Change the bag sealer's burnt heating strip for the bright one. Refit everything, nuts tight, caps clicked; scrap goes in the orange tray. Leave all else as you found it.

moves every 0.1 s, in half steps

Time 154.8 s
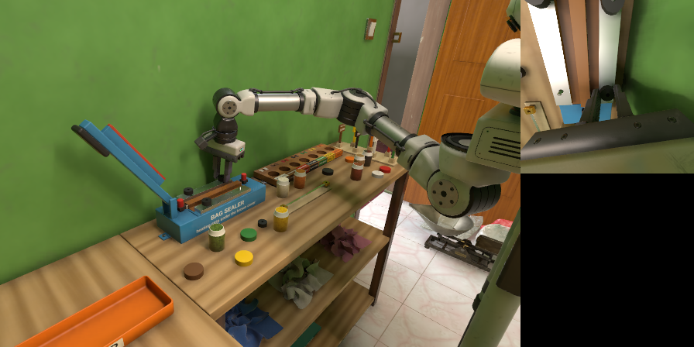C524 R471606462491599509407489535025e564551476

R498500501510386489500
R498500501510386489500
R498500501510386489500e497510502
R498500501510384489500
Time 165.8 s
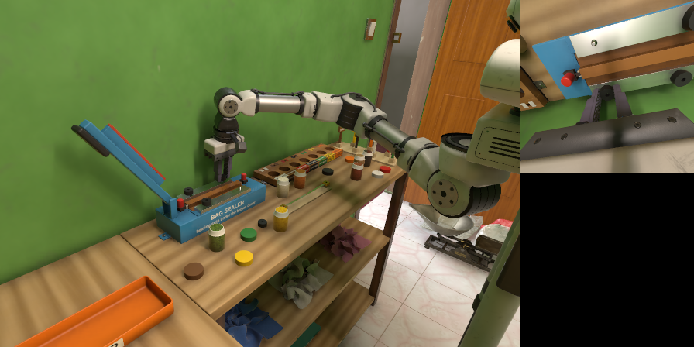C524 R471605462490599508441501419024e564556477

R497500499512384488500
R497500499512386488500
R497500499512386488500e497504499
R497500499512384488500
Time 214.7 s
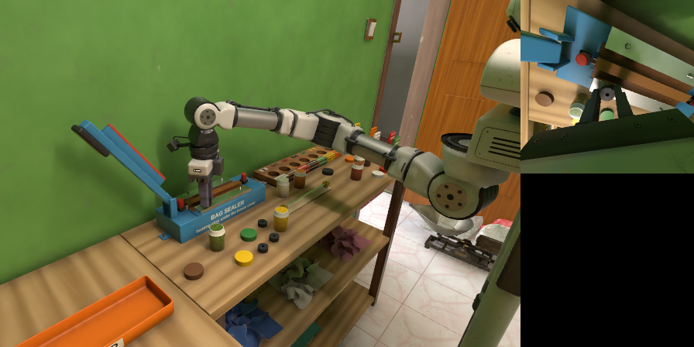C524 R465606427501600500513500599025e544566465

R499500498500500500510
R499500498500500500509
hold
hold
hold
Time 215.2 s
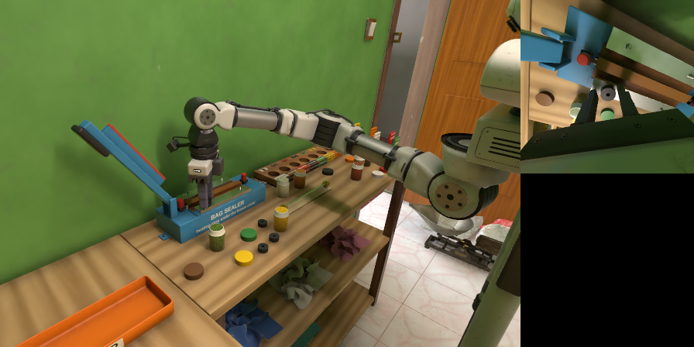C524 R465606427501600500513500599034e544566465

hold
R500500500500510500500
R500500500501550502500e500494500
R500500500501592502500
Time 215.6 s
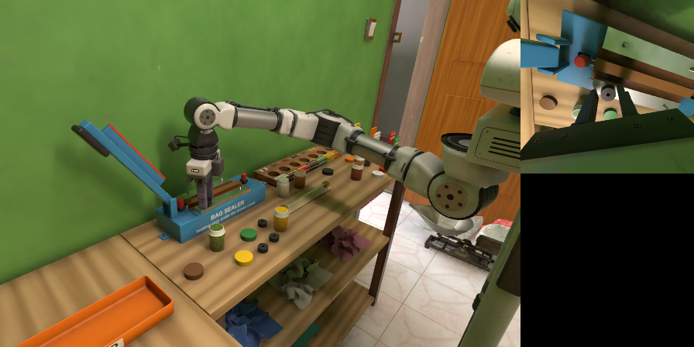C524 R465606427501600500529500596034e544565465

R501500502499610503500e504492502
R500500500499614503500
R500498500501616502500e503492501
R499500498501616502500
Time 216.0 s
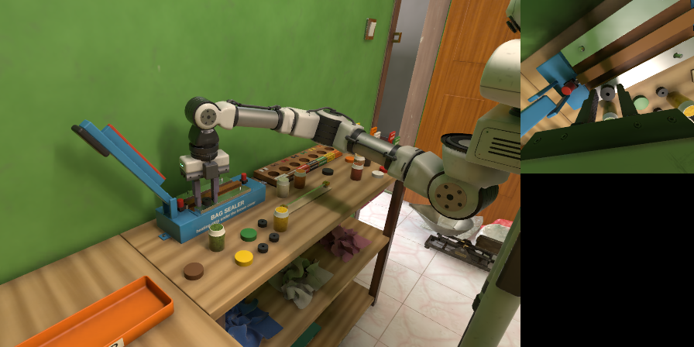C524 R465605427500600500591500542034e545564465

R500500500499616503500e503488501
R500500500499616503500
R501500502501616502500e503492501
R500500500501616502500e502488499
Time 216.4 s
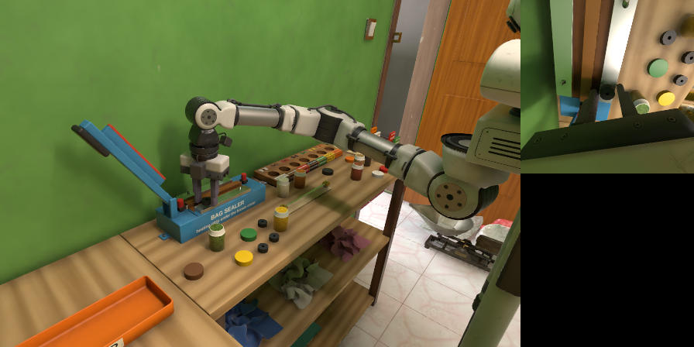C524 R465606427500600500590500457034e545562465

R500500500499616503500
R500500500499616503500e503492501
R501500502498616501500
R500500500498616501500e502488499
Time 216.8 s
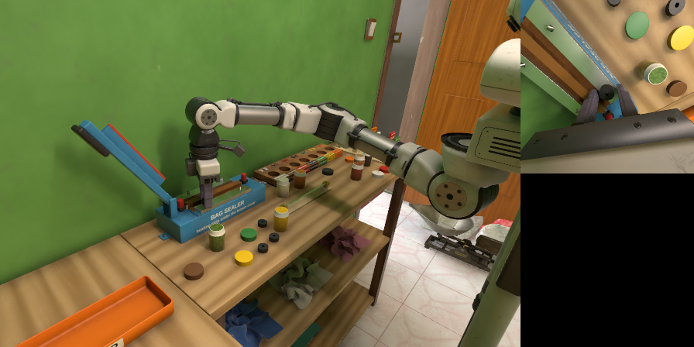C524 R465605427499600500525500403034e546560465

R500500500501616502500
R500500500501616502500e503484498
R500500500499614503500
R499500503499616503500e501484497
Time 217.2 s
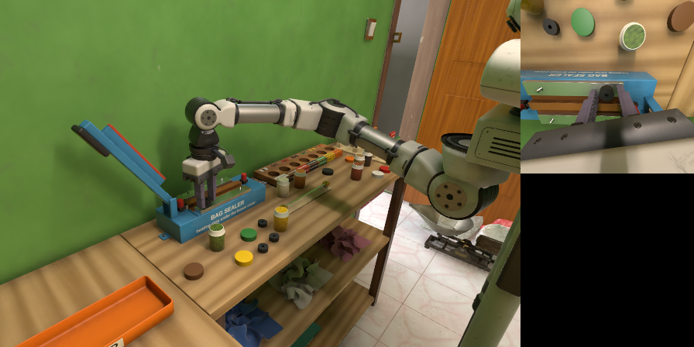C524 R465606427500600500442500418034e546557465

R500498500501616502500
R500500500501616502500e502484496
R500502500499616503500
R501498502499608503487e503484498
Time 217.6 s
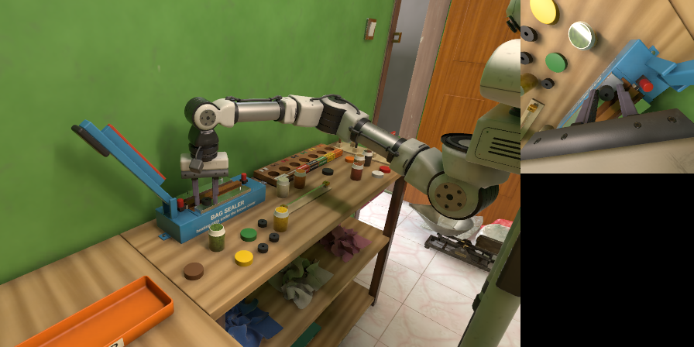C524 R465606427500600501400500492034e546554464

R500500500501566502500
R500500500500524500500
hold
hold
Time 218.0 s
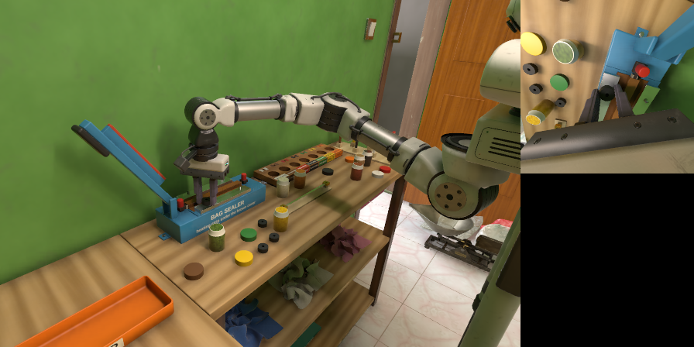C524 R465606427501600500403500522026e547553464

hold
R498500501501492502500
R498500501500450500495
R498500501499408498500e499510503
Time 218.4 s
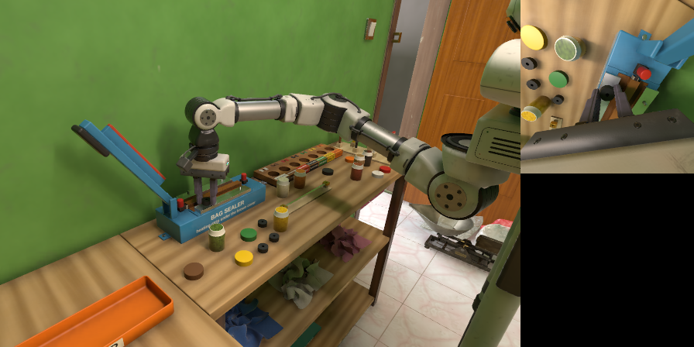C524 R465606427500600500400500507025e547554464

R498500501499388498500
R498500501501384497500
R498500501501382497500e498510501
R498500501501382497500
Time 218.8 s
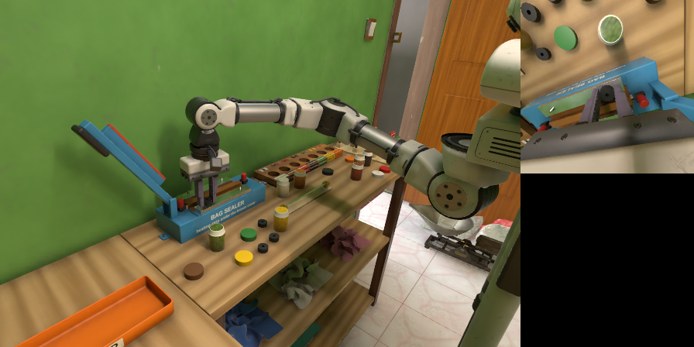C524 R465606427500600500429500430025e546557465

R498500501501384497500
R497500499501384497500e495514499
R497500499501382497500
R497500499500382500500e498508501
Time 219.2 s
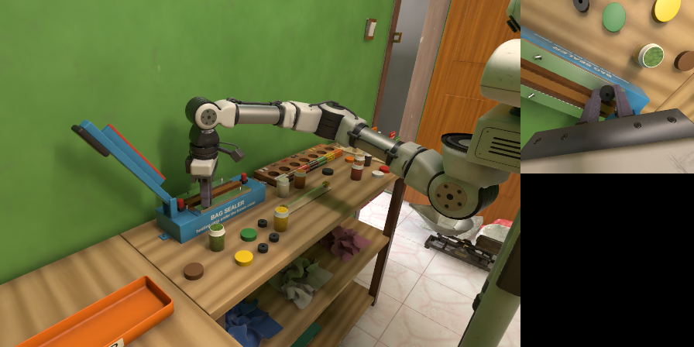C524 R465605427500600500508500400025e546560465

R497500499500382500500
R497500499499382498500e497508499
R497500499499382498500
R499500498499384498500e497508499
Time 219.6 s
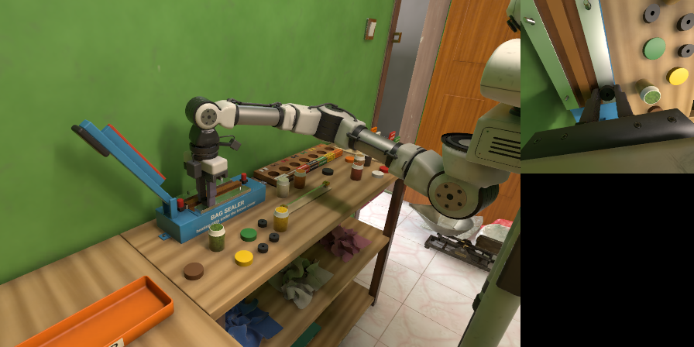C524 R465605427500600500582500442025e545562465

R499500498499384498500
R499500498501382497500e496508498
R499500498501382497500
R499500498499384498500e493506497
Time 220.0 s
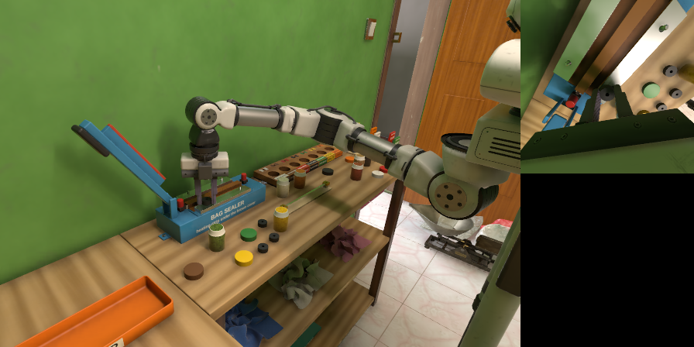C524 R465605427500600500597500526025e545564465

R499500498499384498500
R499500498501384497500e496506498
R499500498501384497500
R499500498501392497500e495500496
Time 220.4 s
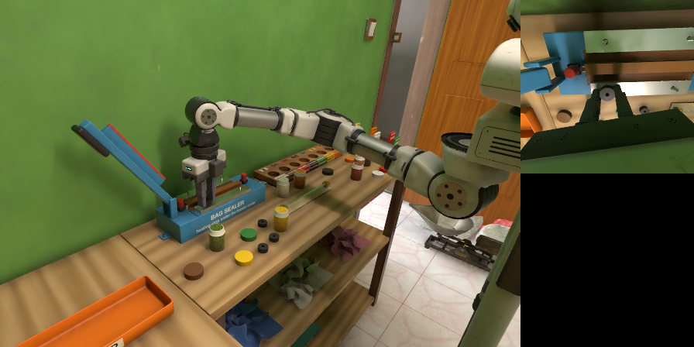C524 R465605427500600500543500590025e544566465

R499500498501432497500
R499500498500474500500
hold
R499500498500500500500
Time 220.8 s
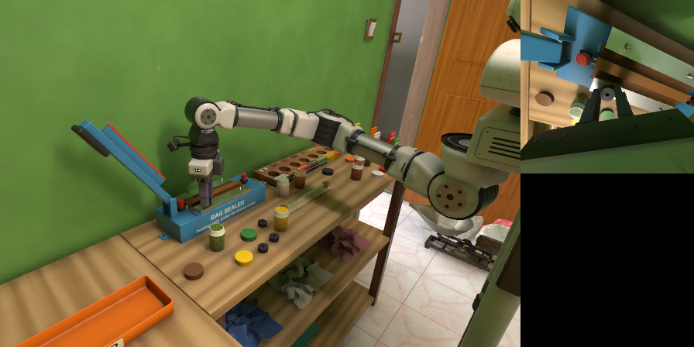C524 R465605427500600500513500599025e544565465

R499500498500500500510
R499500498500500500509
hold
hold
R500500500500510500500
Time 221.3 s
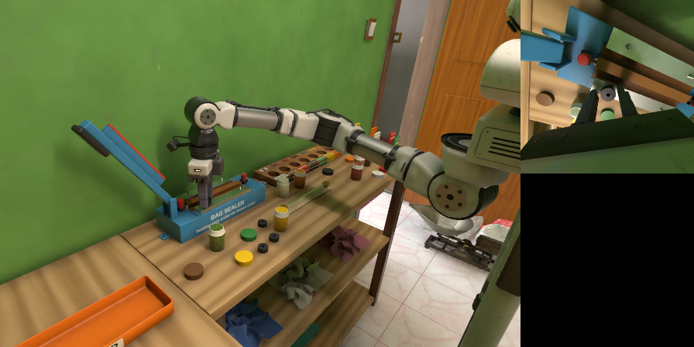C524 R465605427500600500513500599034e544565465

R500500500500550500500
R500500500501592502500e503492501
R500500500501612502500
R501500502501616502500e503490501
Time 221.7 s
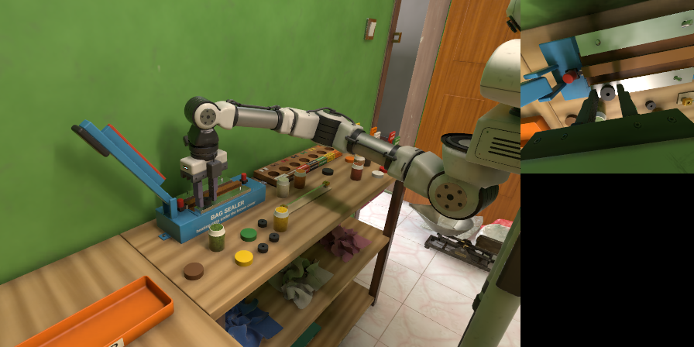C524 R465605427500600500573500569034e544565465

R500500500499616503500
R500500500499616503500e504492502
R500500500499616503500
R500500500501616502500e499492498
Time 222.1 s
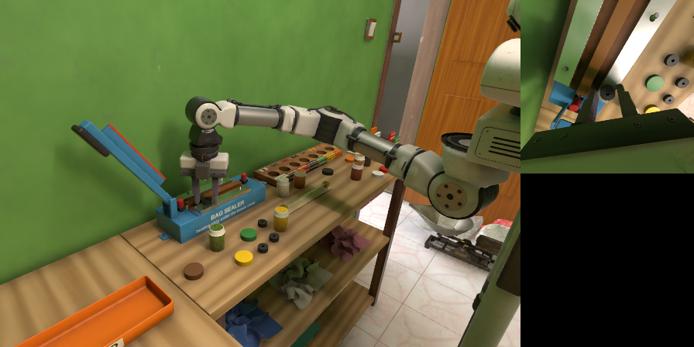C524 R465605427499600500599500488034e545563465

R500500500500614500500
R500500500499614503500e499488498
R500500500499616503500
R501498502499616503500e503488501
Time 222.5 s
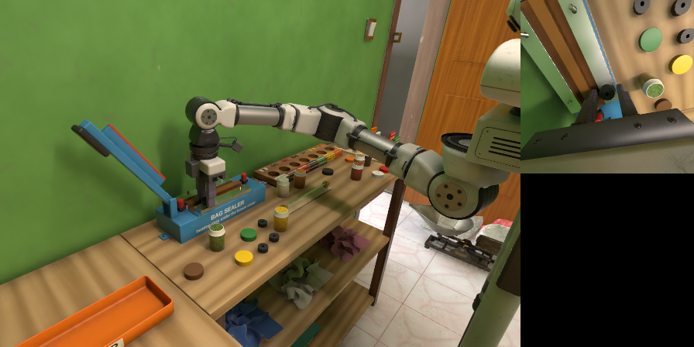C524 R465605427499600500555500417034e545561465

R500500500501616502500
R500500500501616502500e501486497
R500500500499616503500
R499500503499616503500e504486500
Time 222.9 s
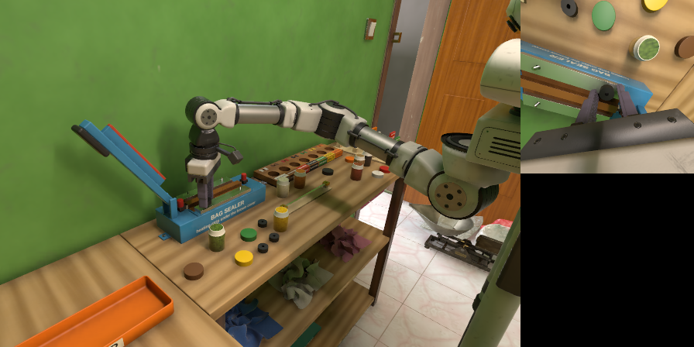C524 R465605427499600500471500404034e546559465

R500500500499616503500
R500500500499616503500e503482498
R500500500499616503500
R501500502499616503500
